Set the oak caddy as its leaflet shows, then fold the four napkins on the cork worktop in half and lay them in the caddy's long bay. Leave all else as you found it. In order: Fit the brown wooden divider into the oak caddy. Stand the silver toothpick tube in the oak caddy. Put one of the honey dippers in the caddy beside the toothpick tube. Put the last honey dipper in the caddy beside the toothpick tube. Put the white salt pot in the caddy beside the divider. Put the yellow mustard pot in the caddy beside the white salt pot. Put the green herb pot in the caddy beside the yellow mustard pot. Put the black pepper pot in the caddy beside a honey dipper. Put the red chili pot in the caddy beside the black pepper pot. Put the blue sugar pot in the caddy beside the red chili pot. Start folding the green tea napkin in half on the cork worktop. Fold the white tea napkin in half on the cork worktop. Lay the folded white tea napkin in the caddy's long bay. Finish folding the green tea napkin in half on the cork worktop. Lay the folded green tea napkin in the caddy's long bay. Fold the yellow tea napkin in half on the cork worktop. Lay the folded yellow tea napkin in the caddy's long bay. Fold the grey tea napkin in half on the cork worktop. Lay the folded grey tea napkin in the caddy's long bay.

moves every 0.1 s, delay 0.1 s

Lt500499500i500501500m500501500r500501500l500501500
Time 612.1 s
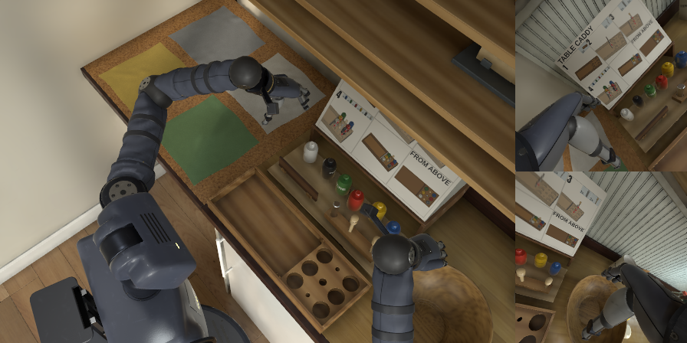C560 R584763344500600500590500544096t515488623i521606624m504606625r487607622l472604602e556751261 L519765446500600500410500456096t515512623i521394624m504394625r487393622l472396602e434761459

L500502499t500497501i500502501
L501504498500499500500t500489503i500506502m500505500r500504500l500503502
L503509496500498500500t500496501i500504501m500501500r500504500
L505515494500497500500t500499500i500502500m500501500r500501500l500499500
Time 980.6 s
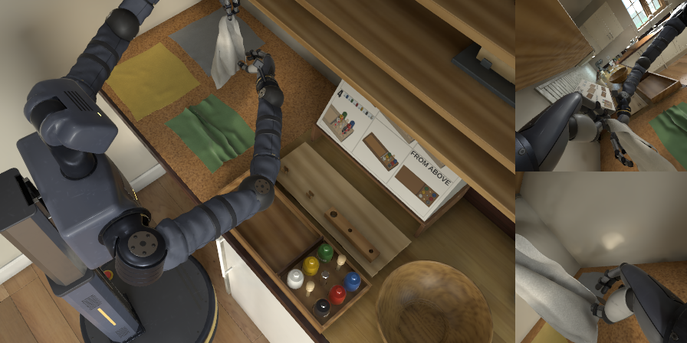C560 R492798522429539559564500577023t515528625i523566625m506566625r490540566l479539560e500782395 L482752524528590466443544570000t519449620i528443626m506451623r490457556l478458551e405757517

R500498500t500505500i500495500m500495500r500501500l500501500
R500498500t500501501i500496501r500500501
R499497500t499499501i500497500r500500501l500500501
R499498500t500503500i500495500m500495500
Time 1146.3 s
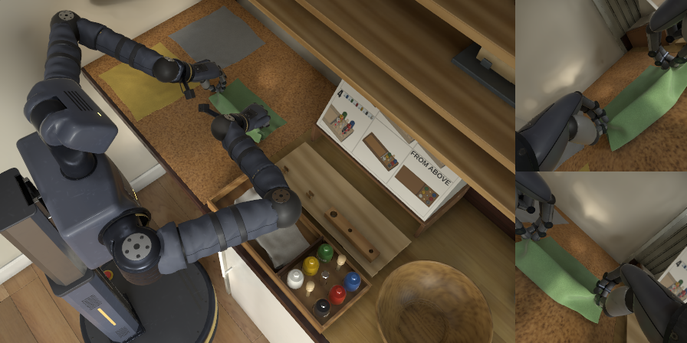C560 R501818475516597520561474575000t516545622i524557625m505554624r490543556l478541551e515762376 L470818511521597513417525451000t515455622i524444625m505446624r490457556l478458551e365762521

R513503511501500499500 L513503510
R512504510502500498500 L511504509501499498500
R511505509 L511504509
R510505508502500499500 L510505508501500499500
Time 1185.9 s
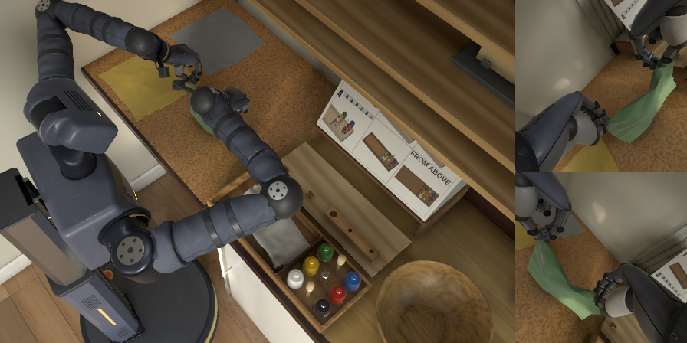C560 R483788461502600504554495584000t517543622i524557625m505557625r490543556l478542551e514741371 L453788493503600502412504453000t517456622i524444625m505447623r490457556l478458551e358751520

R511516509503500498500 L512516510502500497500
R512515510503500498500 L513516510502500497500
R513515510503500498500 L513515511502500496500
R513515510504500498500 L513515512502500496500e504503500
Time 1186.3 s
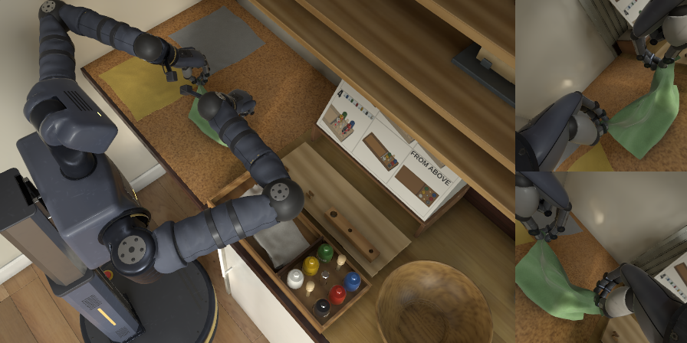C560 R487794465505600507554492584000t517543622i524557625m505557625r490543556l478542551e515744371 L457794497507600504412508453000t517456622i524444625m505447623r490457556l478458551e360753520

R513516510504500498500 L513515512502500496500e503503501
R513516511504500498500 L514515512502500496500e506505501
R513515511503500498500 L514516511501500496500e506505501
R514515511503500498500 L514516511501500496500
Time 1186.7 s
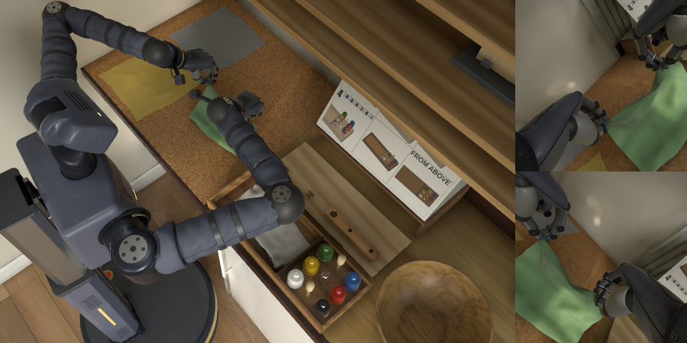C560 R494802470508599513553485583000t517543622i524557625m505557625r490543556l478542551e515751372 L464802503513599507413515454000t517456622i524444625m505447623r490457556l478458551e362755521

R513515511503500498500 L513515512502500497500
R513515510504500498500 L513515511502500497500
R513515510504500497500 L513515511502499496500
R513515509504500497500 L513514511502500496500
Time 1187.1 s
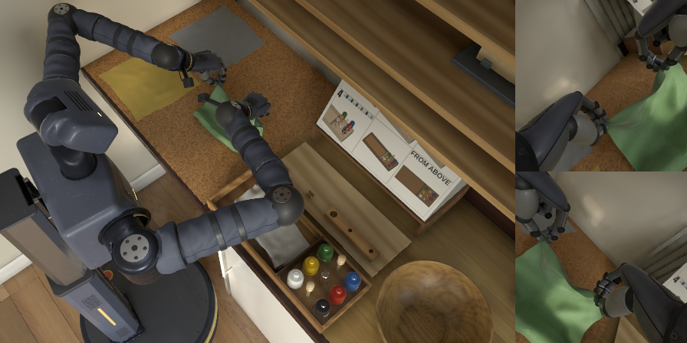C560 R499808475511598517553480582000t517543622i524557625m505557625r490543556l478542551e515756373 L470808508517598509413520454000t517456622i524444625m505447623r490457556l478458551e365757521

R512514510504500498500 L513514511502500496500
R511513510504500498500 L512513510502500496500
R511512509504500497500 L512511510502500496500
R511509508504500497500 L511509509502500496500
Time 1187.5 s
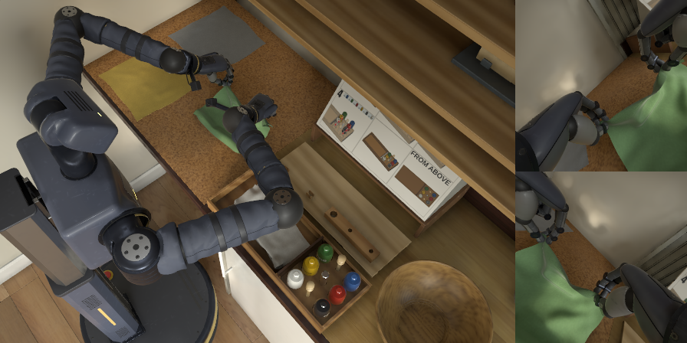C560 R505814480514596522552473581000t517543622i524557625m505557625r490543556l478542551e515761374 L476814513523597512415526455000t517456622i524444625m505447623r490457556l478458551e368761522

R510508508503500498500 L510508509502500496500
R509507507503501498500 L508507507502500497500
R507507506 L507507505502500497500
R505506503 L505505504
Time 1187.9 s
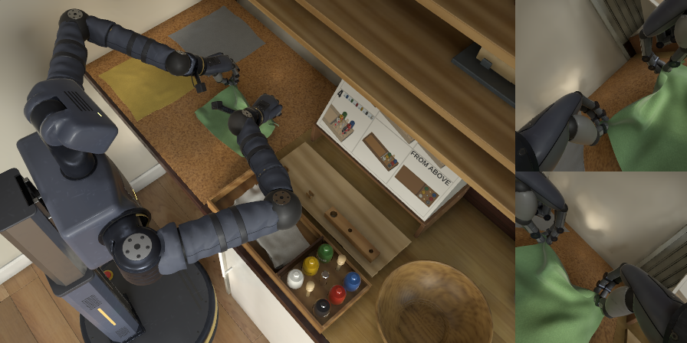C560 R509818483518595526551468580000t517543622i524557625m505557625r490543556l478542551e515765376 L480818516527595515416531455000t517456622i524444625m505447623r490457556l478458551e370763522

R503505502501500500500 L502505502
L501503501
hold
hold
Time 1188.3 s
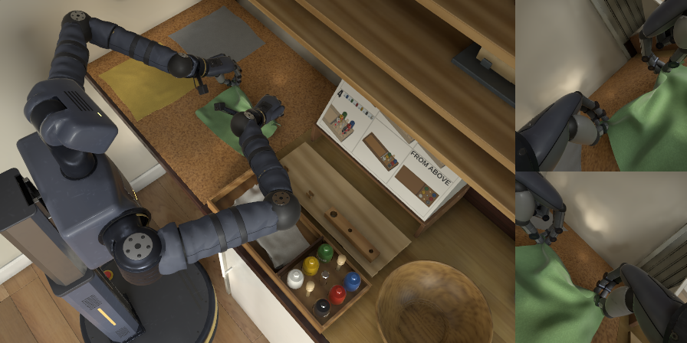C560 R510819484518595527552468579000t517543622i524557625m505557625r490543556l478542551e514766376 L481819517529595515416532456000t517456622i524444625m505447623r490457556l478458551e371764522

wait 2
R500501500
L500501500
R500501500
hold
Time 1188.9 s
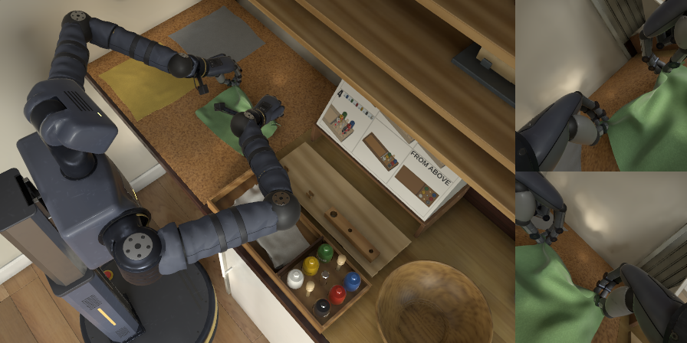C560 R510820484518595527552467579000t517543622i524557625m505557625r490543556l478542551e514766376 L481819518529595515417532456000t517456622i524444625m505447623r490457556l478458551e371764522

hold
hold
R500499500 L500499500
R501498500 L500498500
R501496501 L501496501
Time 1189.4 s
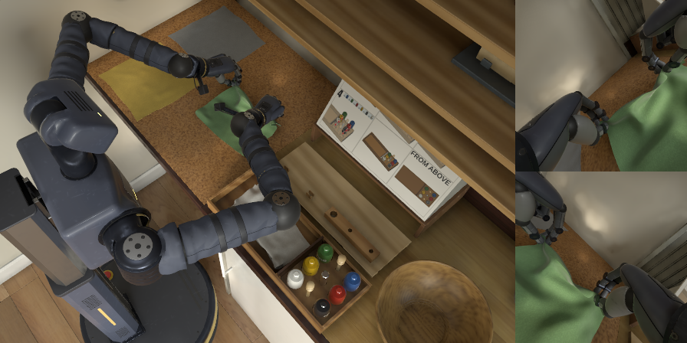C560 R510820484518595527552468579000t517543622i524557625m505557625r490543556l478542551e514766376 L481819518529595515416532456000t517456622i524444625m505447623r490457556l478458551e371764522

R502494501 L502494501
R501495501 L502495501
R501497500499500501500 L501497500499500501500
R499501499498500501500 L499501500499500503500e504495500
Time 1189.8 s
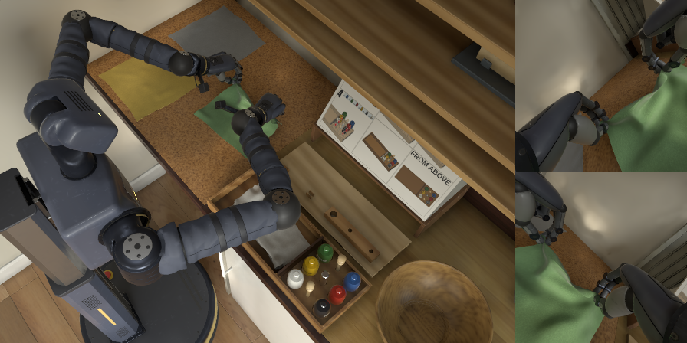C560 R511818485517595527552468580000t517543622i524557625m505557625r490543556l478542551e514764376 L482818518528595515416532455000t517456622i524444625m505447623r490457556l478458551e371763522

R498504499497500502500e500498501 L498504499498500504500e504494500
R497507498496500503500e499498503 L497506497498500504500
R497507497495500503500 L497507496497500505500
R495506496495500503500 L496507495497500505500
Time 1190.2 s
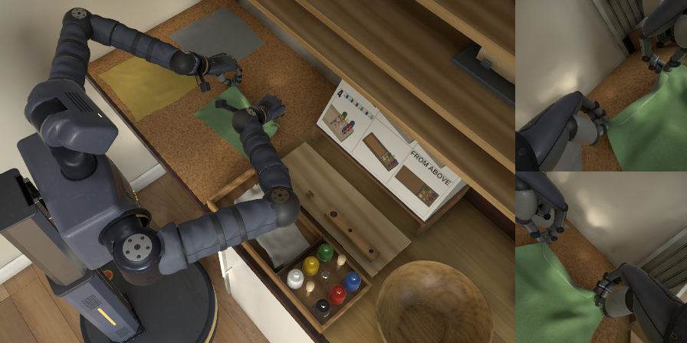C560 R510820484514597521553475581000t517543622i524557625m505557625r490543556l478542551e514763377 L481820517522597512415525454000t517456622i524444625m505447623r490457556l478458551e373761522

R494508495494500503500 L494508495497500506500
R494506496494500504500 L494506495497500506500
R494505496494500504500 L495505495497500506500
R494505495495500503500 L495505495497500506500
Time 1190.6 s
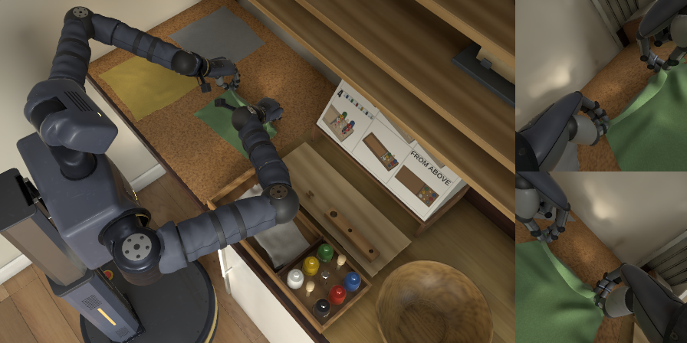C560 R507823481508599513554485583000t517543622i524557625m505557625r490543556l478542551e513762379 L478823515513599507413515453000t517456622i524444625m505447623r490457556l478458551e374760522

R494505495495500503500 L495505495497500506500
R494505496495500503500 L495505495497500505500
R495504497496500503500 L495504496498500504500
R497502497497500502500 L496503498499500503500
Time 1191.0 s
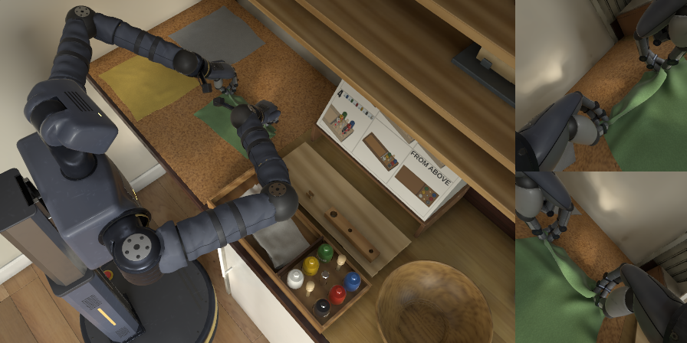C560 R504825479504600506554493584000t517543622i524557625m505557625r490543556l478542551e513762380 L476825513506600503412507453000t517456622i524444625m505447623r490457556l478458551e375760522

R498501498 L498501498499500502500
hold
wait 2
L500501500
hold
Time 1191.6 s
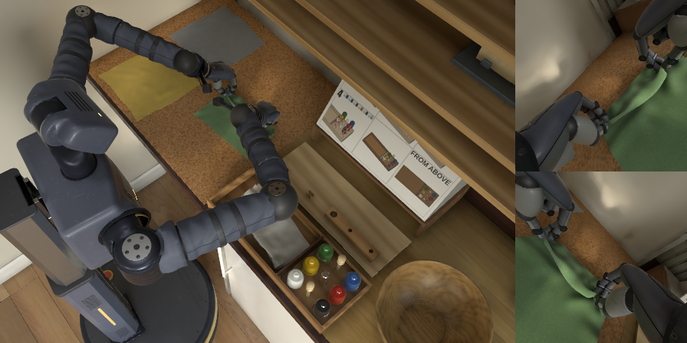C560 R504826479503600505554494584000t517543622i524557625m505557625r490543556l478542551e513762380 L475825512504600503412505453000t517456622i524444625m505447623r490457556l478458551e376759522

R501501500
Rt501515494 L500500500t500487495
Rt501514495i498491497 L500501500t500490496i498508497m500503498
R501501500t501513495m501491496 L501501501t500491497m500502499
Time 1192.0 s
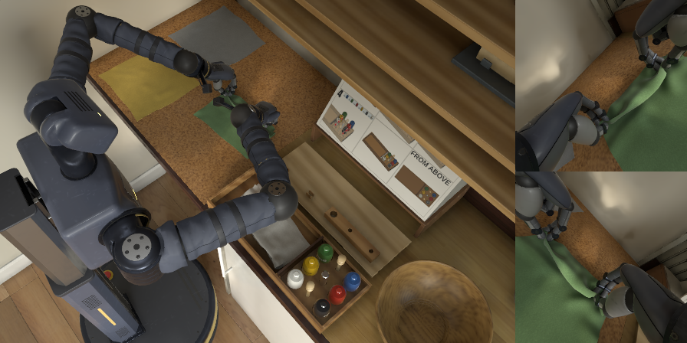C560 R504826479503600505554494584000t517543622i524557625m505557625r490543556l478542551e513762380 L475826512504600503412505453000t517456622i524444625m505447623r490457556l478458551e376759522

R501501501t500508497i499493498m501493497r500499502l500499501 Lt499495498i499506498m500501500r500501502l500501501
R501500501t499498500i500499499m501500499r500499504l500499503 L501500501t498504501i500500499m501496502r500502506l500501503
R501499501t498491502i500503500m500504500r500496507l501497506 L502500501t498510502i500496500m501493502r500501506l501503506
R502499501t498489502i500504500m500505500r500498508l501498507 L502499501t498511502m501492501r500502508l501502507
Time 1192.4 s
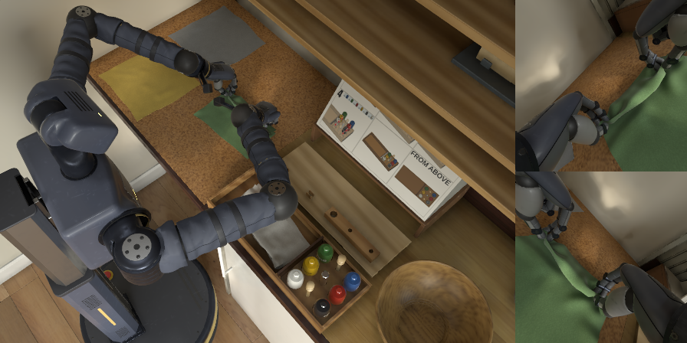C560 R504826479503600505554494584000t517542623i524557625m507557625r490542559l478541553e513762380 L476826513504600503412505453000t516458623i524444625m506445624r490459559l478459553e376760522

R502499501t499489502i500506501m500507501 Lt499511502i500493501m500493501r500501505
R502499501m500504500 L501499501t500506500i500496500m500496500r500501503
R502498502500500501500t500496500i500504500m500504500r500500501 L502498502t500505500i500496500m500496500r500500501
R502498502499500501500i500503500 L503497502
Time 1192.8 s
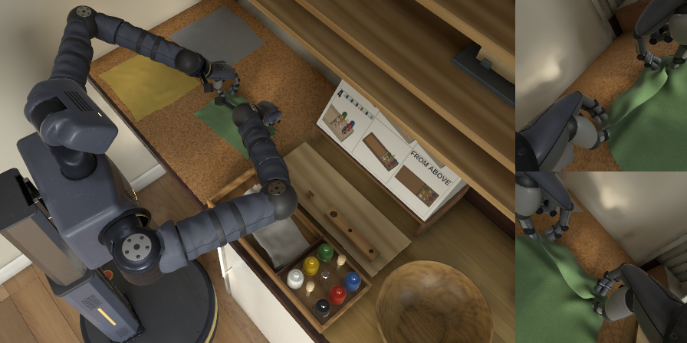C560 R505826480503600505554494584018t515530625i524563626m507563625r490540565l479539559e513762380 L476826513504600502412505453017t515469624i524437625m506437625r490460565l479461559e377759522

R502496503t500497500i500504500m500503500 L503496502499500501500t500503500i500497500m500497500
R503494503499500500500t500497500i500503500m500503500 L504495503t500504500i500496500m500496500
R504493503499500501500t500497500i500503500m500503500 L504493503500500501500m500497500
R504493504499500501500t500496500i500503500m500503500 L504492503500500501500t500503500i500497500m500497500
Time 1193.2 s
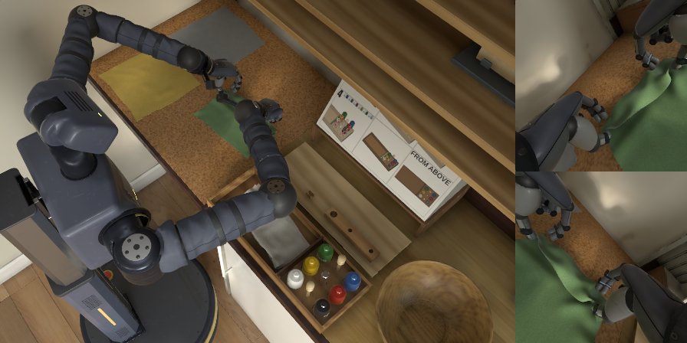C560 R507824481502600503554496584025t515527624i524567625m507567625r490540566l479539559e512761382 L478824514503600502412504453026t515474624i524433625m506433625r490460566l479461559e378758522

R504493504499500501500 L505492504499500502500t500502500
R504493503498500501500t500497500i500502500m500503500 L505493504t500503500i500498500m500498500
R504493503m500502500 L504494503499500501500
R504494503i500501500 L503494502499500501500i500498500m500498500
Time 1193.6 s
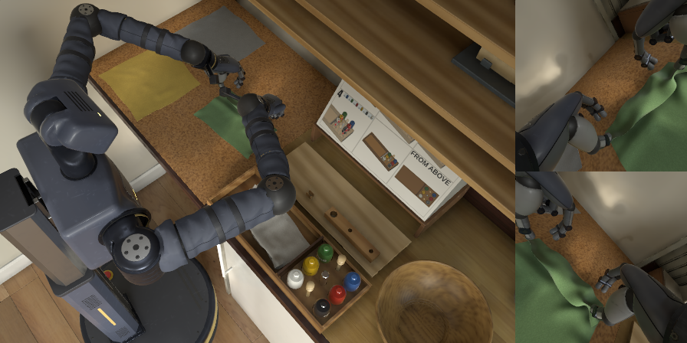C560 R508821482501600501554498584031t515524624i524570625m507570625r490540566l479539559e511759383 L479821516501600501412501453030t515476624i524430625m506430625r490460566l479461559e379757522

R502496502499500500500i500501500 L502495502500500501500m500499500
R501497501
L501499500
hold
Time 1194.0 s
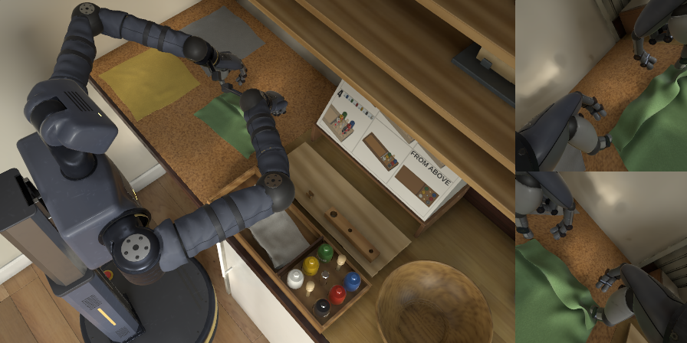C560 R509819483500600500555500584033t515523624i524571625m507571625r490540566l479539559e511758384 L480819517500600500412500453034t515477624i524429625m506429625r490460566l479461559e381756522

hold
hold
R500501498 L498501499
R500502497500501500500t500499500i500501500m500501500 L497502499
R499503496500502500500 L496503498500499500500
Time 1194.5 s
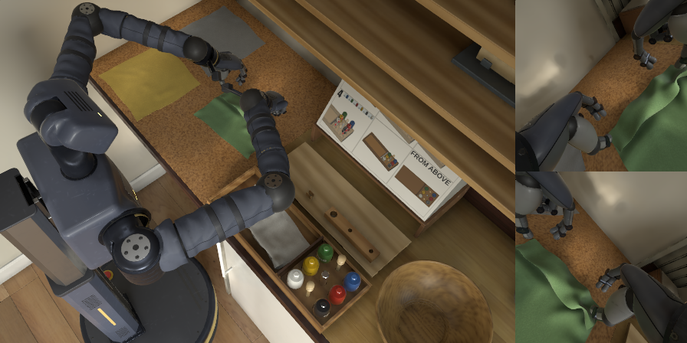C560 R509820483501600500555500584033t515523624i524571625m507571625r490540566l479539559e511758384 L480820516500600500412500453034t515477624i524429625m506429625r490460566l479461559e380756522

R499503494501503500500t500498500i500502500m500502500 L495504496500499499500
R499504492501504500500 L493505495501499499500
R499505491501504500500t500497500i500502500m500502500 L492506495501499499500t500499500
R498506491500504500500 L492506495501498499500t501500500i500501500
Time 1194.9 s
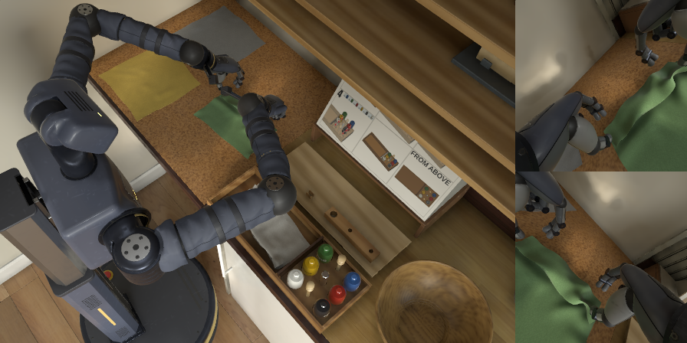C560 R509821480501600501559499581037t515521624i524573625m507573625r490540566l479539559e512759382 L478821515501600501412502452034t515477624i524429625m506429625r490460566l479461559e379757522

R498506491500505499500i500502500m500502500 L492507495
R498505492500504499500i500501500 L493507496500499499500
R499505493500503500500 L494506496500499499500
R500506495500503500500 L496506497
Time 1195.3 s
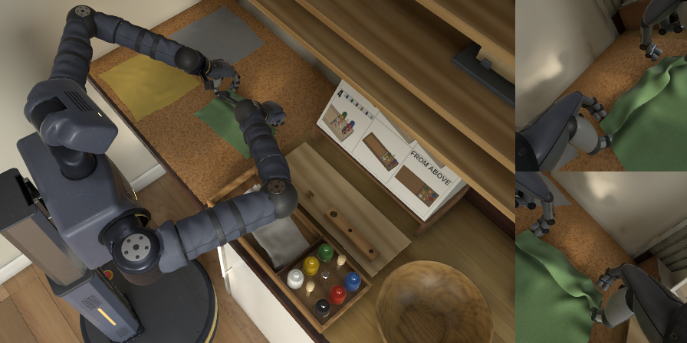C560 R508824477501600501563498577041t515519624i524575625m507575625r490540566l479539559e513760380 L475824513503600502414503450033t515477624i524429625m506429625r490460566l479461559e376759522

R500507497 L497506498
R499507499 L499506499
R500507500 L500506500
R500506500 L500506500
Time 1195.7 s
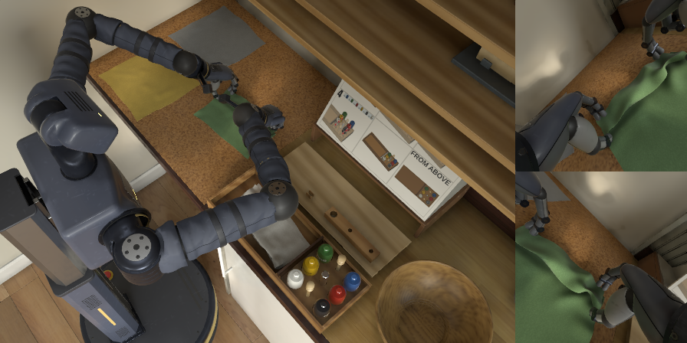C560 R508827476501600501565498576041t515519624i524575625m507575625r490540566l479539559e513761380 L474827512503600502414503449033t515477624i524429625m506429625r490460566l479461559e375761522

R500505499 L500505500
R500504499 L500503500
hold
L500503500
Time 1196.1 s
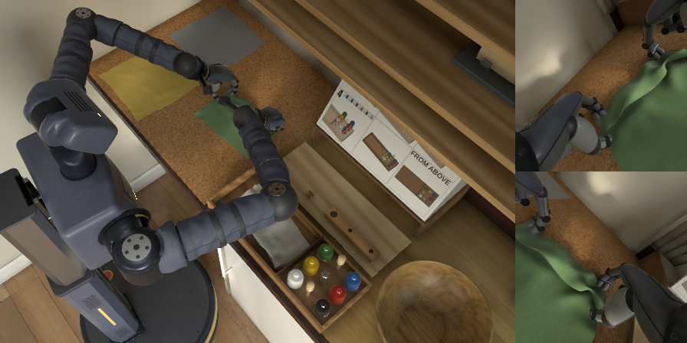C560 R508828476502600501565498576041t515519624i524575625m507575625r490540566l479539559e513762380 L474828512503600502414503449033t515477624i524429625m506429625r490460566l479461559e376761522

Rt500499500 Lt499500500
hold
Rt501498500
Rt501496500i500503500m500502500 Lt500503500i500497500m500498500
R501501501500501500500t500495500 L501503501500499500500m500497500
R502501502t500493500i500504500m500504500 L501503502500498501500t500506500i500494500m500495500
R502501502499501501500t500492500 L502502503500497501500t500506501i500495500m500495500
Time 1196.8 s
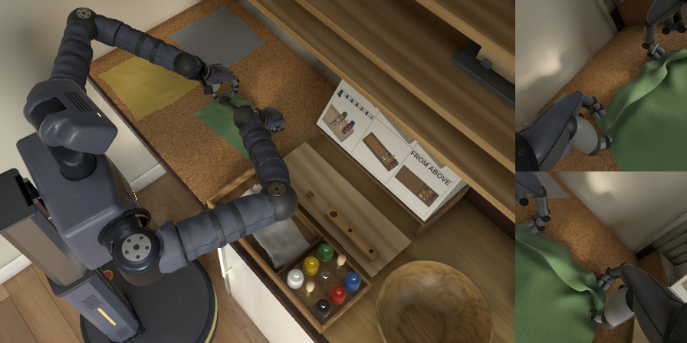C560 R508828476501600501566498575046t515517624i524578625m507578625r490540566l479539559e513762380 L474828513502600502414503448038t515479624i524426625m506426625r490460566l479461559e376761522

R502501502t500492500i500503500m500503500 L502502503499497501500t500508501i500494500m499494500e505498500
R502501502t500491500i500503500m500503500 L502502502499498501500t499508501m500496500e505497500
R502501502500501500500t500493500i500504500m500505500 L501502502500498501500t499509500i500497500m500497500
R502501501t500493500i500504500 L501502502500498501500t499509500
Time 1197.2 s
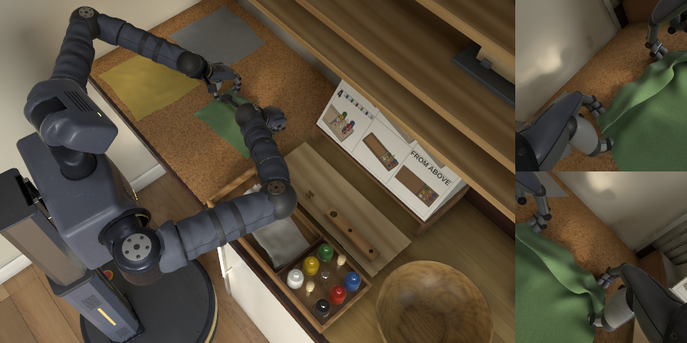C560 R509829477500600500567500575057t515509624i524582625m507582625r490540566l479539559e512762381 L475828514501600501416501445049t515484625i524420625m506420625r490460566l479461559e378760522

R502501501t500493500i500504500m500504500 L501502502t499510500i500497500m500497500
R502500502499500501500t500493500i500503500m499504500 L501502502499499501500t500510500i500497500m500497500
R502500502498500502500t499493500i500504500m499506500 L501501503498499502500t500510499i500496500m500496500
R503500502t500497500i500505500m500507500 L502501503498500502500t500510499i500496500m500496500
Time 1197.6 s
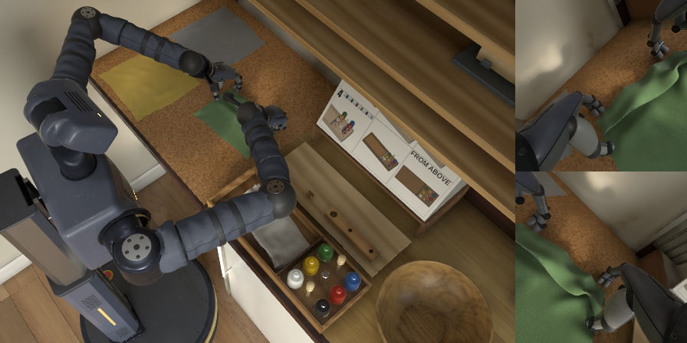C560 R510828477499600499567501574067t515503624i524585625m506585625r490540566l479539559e512762382 L476828514500600500417499444059t515492625i524418625m506418625r490460566l479461559e379760522

R503500502499501501500t499500500i500508500m500508500 L502500504499500502500t500505499i500494500m500493500
R504500503499501501500t500502500i500507499m500507500 L503500504t500499500i500493500m500492500
R504500503t500499500i500507499m500508500 L503501504t500499501i500492500m500490501
R503500502t500499500i500503500 L502501503m500492501
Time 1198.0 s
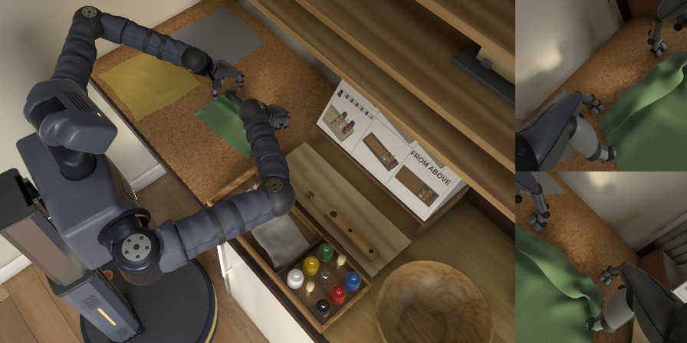C560 R511828478498600498568503574077t515501624i524593625m506593625r490540566l479539559e511762383 L477828516497600498417497444072t515497624i524410625m506411625r490460566l479461559e381760522

R502500502t500497500i500502500m500508500 L502501503t500502500i500495500m500491500
R503500503m500503500 L502501504t500502500i500498500m500490500
R503500503t500496500i500503500 L502501504t500504500i500497500m500490500
R502500502m500499500 L502501504t500504500m500491500
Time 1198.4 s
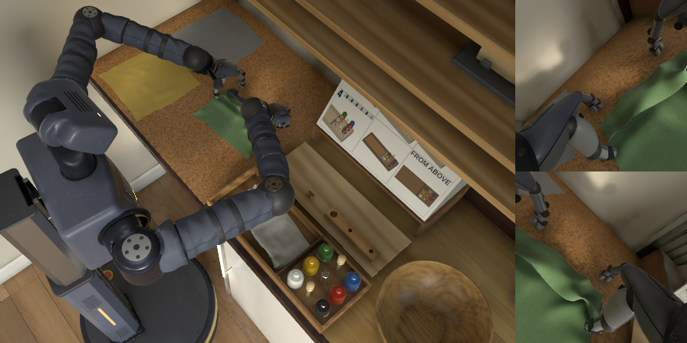C560 R512828479498600497568503574085t515498624i524596625m506599625r490540566l479539559e511762383 L477828517498600498417497444080t515500624i524406625m506405625r490460566l479461559e381760522

R502500502t500497500i500503500m500500501 L502501504t500504500i500497500m500491500
R503500503t500497500i500502500m500501500 L502501503t500504500i500497500m499491500
R503500503t500497500i500503500m500502500 L502501503t500504500i500496500m499492500
R503501502t500497500i500503500m500504500 L503502504t500504500i500496500m499492499
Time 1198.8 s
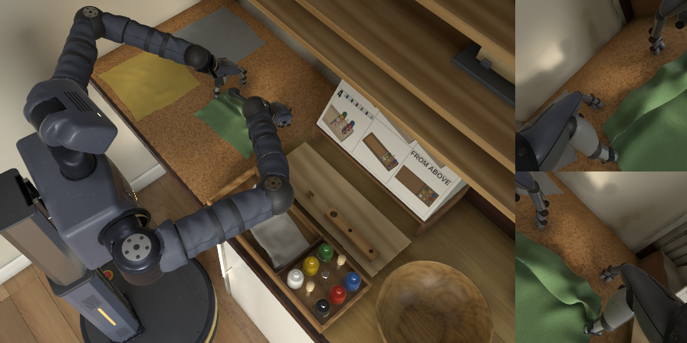C560 R513828480498600498568503574092t515493624i524600625m506600625r490540566l479539559e511762384 L478828519498600498417497444092t514506624i524401625m506396625r490460566l479461559e381760522

R503500502t500497500 L503502504t501504499i500495500m500492499
R503500502499501500500t500497499i500503500m500504500 L502501504t501503499
R503500503 L502501503
R505500504 L503501504m500498500
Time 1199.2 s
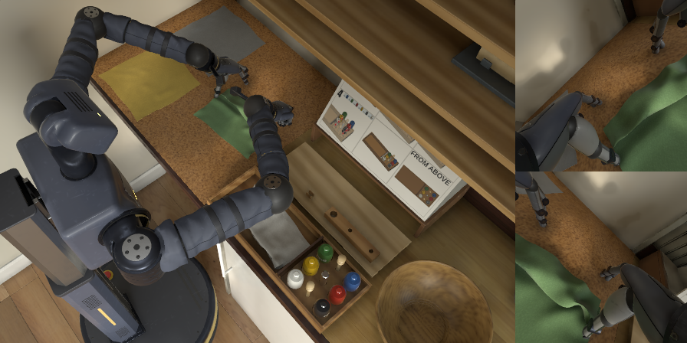C560 R514828481498600497568504573096t515489623i524605625m506604625r490540566l479539559e510762385 L479828520498600498417497444096t515510623i524396625m506390624r490460566l479461559e382760522

R507500506500500501500 L504501504t500501500m500500501
R508500507 L505500504499500501500m500501500
R507500507 L505501505m500501500
R508501507 L504501505
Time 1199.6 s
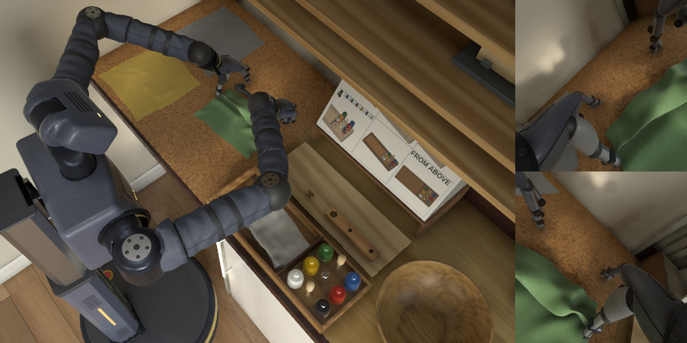C560 R517828483497600497568505573096t515489623i524605625m506605625r490540566l479539559e509763387 L480828521497600498417496444096t515511623i524396625m506393625r490460566l479461559e383760522

R508501507 L504501505m500499500
R508500507 L504501505500500501500m499498500
R508500507499501500500 L505501505
R508500507 L505501505499500501500
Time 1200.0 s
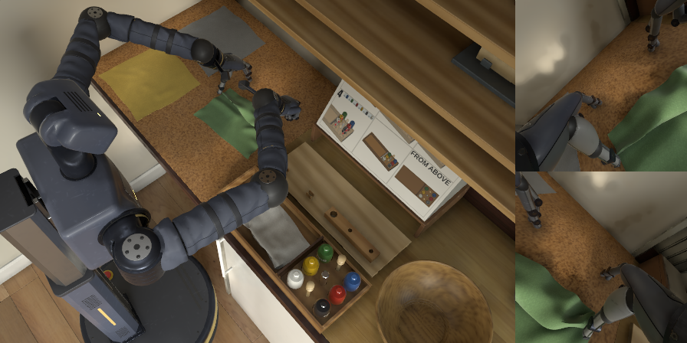C560 R521828486497600496569505573096t515490623i524605625m506605625r490540566l479539559e507764390 L482828524496600498417496444096t515511623i524396625m506395625r490460566l479461559e385760521

R507499507500500501500 L504501504i500499500
R505497505 L502498503
R503494502 L501495501m500497500
R501492501501500499500t501500500 L501492500m500499500e499494500
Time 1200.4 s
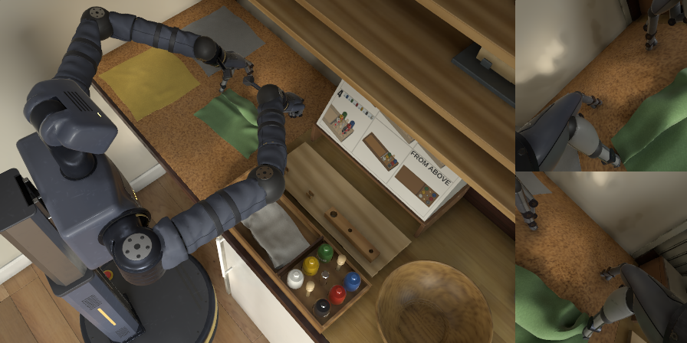C560 R523827488496600496568506573096t515489623i524605625m506605625r490540566l479539559e506764392 L483827525496600497417495444096t515511623i524397625m506393625r490460566l479461559e386760521

R500492500 L500492500501500499500m500501500e499494500
R499495499500500499500 L499495499m500502500
L499499499500500500500
hold
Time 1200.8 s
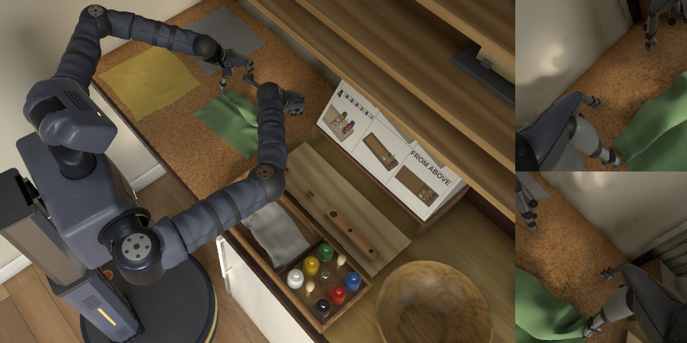C560 R523824488497600496569505573096t516489623i524605625m506605625r490540566l479539559e506762392 L483825525497600498417496444096t515511623i524397625m506395625r490460566l479461559e386758521

hold
Rt499501501i500499500m500499500 L500499499i500499500
R498498499t499503501i500497501m500497500 L499498499t500497501i500501500
R497497498500499500500t499507502 L498498498m500503500
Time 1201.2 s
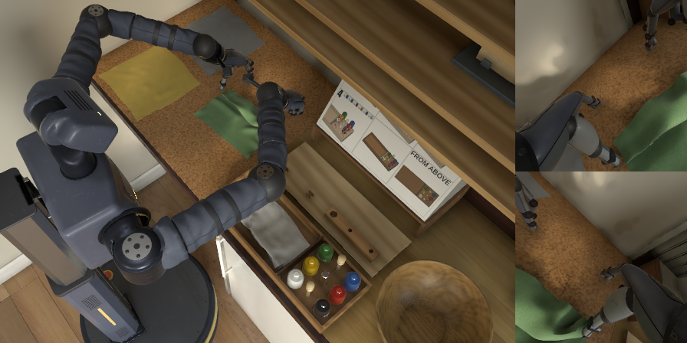C560 R522824488497600496569505573096t515491624i524603625m506604625r490540566l479539559e506762392 L483825525497600498417496444096t515510624i524397625m506395625r490460566l479461559e386758521

R496497497500498500500t500504500i500496500m500497500 L498497497t500495501i500504500m500505500
R494497497501497500500t500504501i500498500 L498496497t500497500i500502500m501500500
R494496497501497500500t500509502i499496501m500495501r500500498l500501498 L497496496501501499500t500494502i500503501m500502501
R493495497500497500500t500502500i500497500m500495500r500500501l500500501 L496496495t500498500i500503500m500504500
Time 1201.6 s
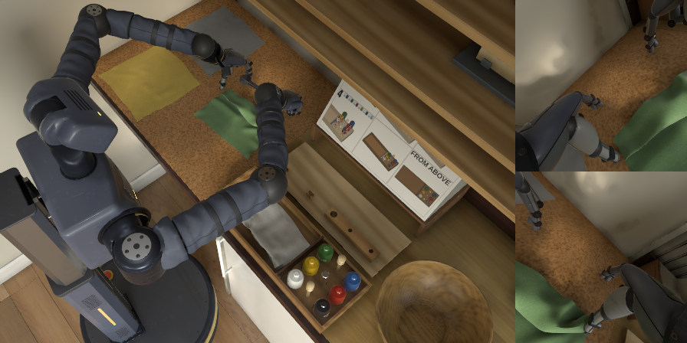C560 R520823487497600497566504575088t515497625i524600626m506600625r490540565l479539559e507761390 L482823523497600498417497444091t515505625i524400625m506397625r490460566l479461559e384757522

R493495496500497500500t500499499m500495500r500500501l500500501 L497496496t500496500i500505500
R494496496500497499500m500496500 L497496496t500499499m500504499
R494496497500497500500t500500499i500498499m500495500 L497496496t500498499i500504500m500505500
R494496497500497500500t500504500i500496500m500495500 L497496496500501499500t500497500i500504500m500505500
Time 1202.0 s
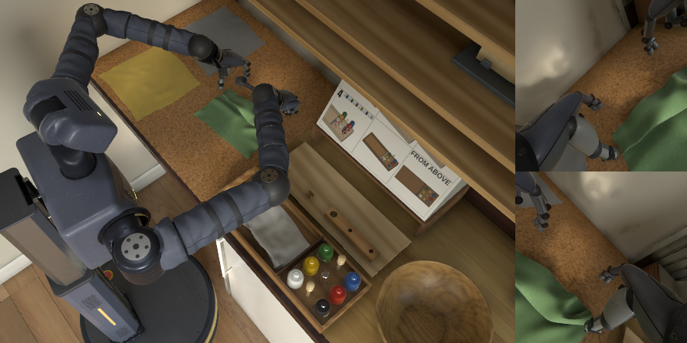C560 R518821486498600497563504578083t515497625i524596626m506595626r490540566l479539560e509760388 L481822522498600499417497445082t515501625i524405626m506403625r490460566l479461559e383757522

R494497497500497500500i500496500m500495500 L497497496t499495500i500504500m500506500
R494498497500498500500t500504500i500495500m500495500 L496498495t499495500i500504500m500505500
R494498497501498500500t500507500i500496500m500495500 L497499495t500496500i500504500m500505500
R495499497501498500500t500504500i500496500m500496500 L497500495501500500500t500496500i500504500m500505500
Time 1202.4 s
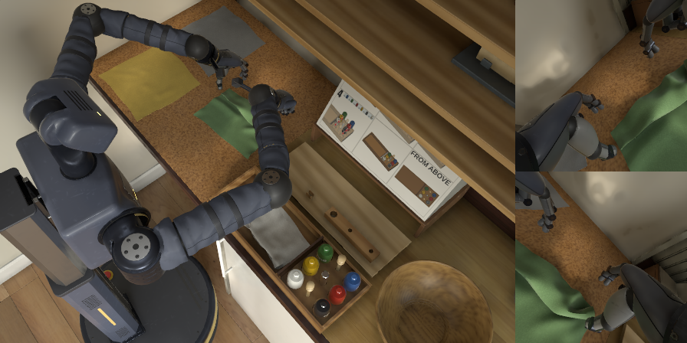C560 R515820485498600497560503580072t515502625i524590625m506588625r490540566l479539560e509759386 L480821520499600499416498445071t515496624i524410626m506410625r490460566l479461559e381757522

R495501497500498500500t500507500i500495500m500495500 L497501495t500496500i500504500m500505500
R496501497t500503500m500496500 L496501496t500496500i500504500m500505500
R496501497500499500500t500507500i500495500m500495500 L496501496t500496500i500504500m500505500
R496500497501498500500t500503500i500495500m500496500 L497501495500501499500t500496500i500505500m500505500
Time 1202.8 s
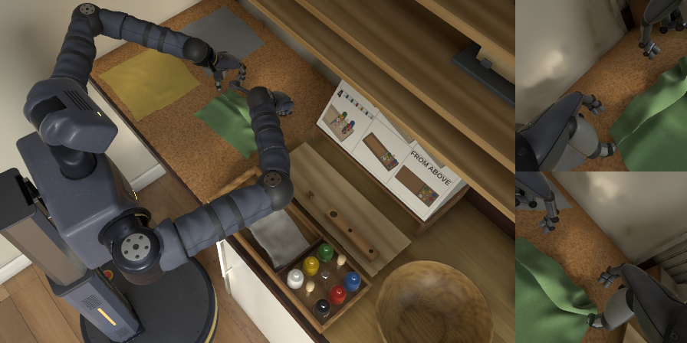C560 R513820483498600498558503581060t515509625i524585625m506583626r490540566l479539560e510759385 L478821518499600500416499445061t515492625i524416626m506416625r490460566l479461559e380757522

R495500497t500503500i500495500m500495500 L497501495t500496500i500505500m500505500
R495501497500498499500t500503500i500495500 L497501495t500496500i500505500m500505500
R495501497t500504500i500495500m500495500 L497501495t500496500i500505500m500505500
R495500497500498500500t500504500i500495500 L497501496t500496500i500505500m500505500
